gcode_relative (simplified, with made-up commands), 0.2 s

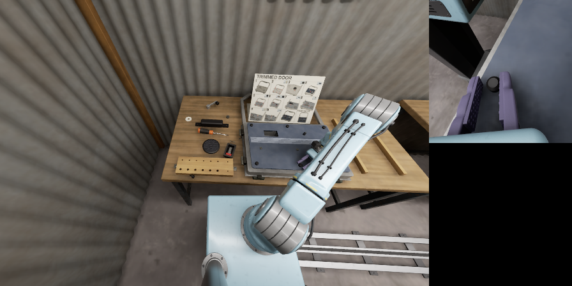R 347 -252 88, -42 80 -43, 89 46 0, 23. Base. Head 0 55. Camera 12 185 741, 57 0 -82, 0 -100 0

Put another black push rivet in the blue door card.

G91 G1 X0.1 Y0.2 Z1.0 A-0.1 B-0.1 C0.0 S31.1
